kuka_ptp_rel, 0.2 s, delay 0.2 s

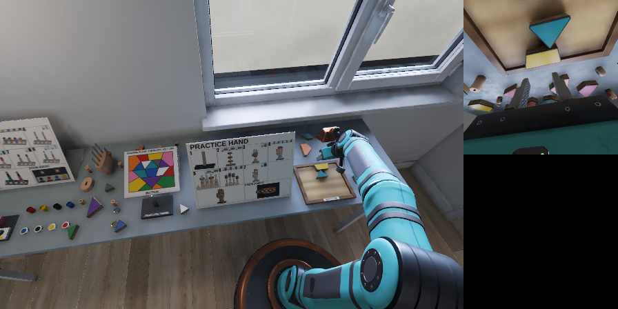R joints 46 -8 127 15 43 -39, 459 -359 54, 34 -10 -94, 28 96 0, 46. Camera 140 298 898, 51 -26 -82, -45 -89 1

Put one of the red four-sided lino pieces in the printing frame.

PTP_REL {A1 -2.31, A2 1.93, A3 -1.54, A4 -10.43, A5 -3.56, A6 20.99}
GRIP(45.0)
